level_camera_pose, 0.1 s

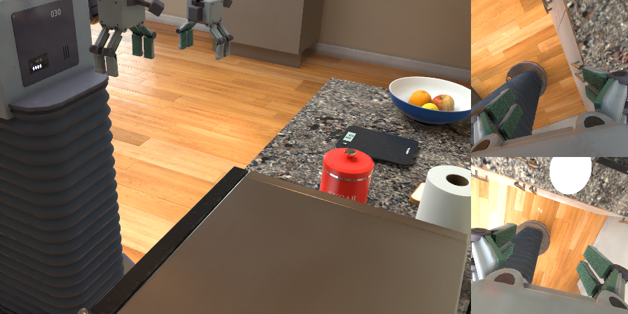R -212 387 1030, 0 100 0, -45 0 -89, 112. L -67 467 1360, 0 100 0, 82 0 -57, 112. Camera 753, 2 50 86, 100 -4 0
R447597508500600500455500411112 L483617590500600500582500443112

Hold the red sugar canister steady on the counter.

L483617590500600500597500477112
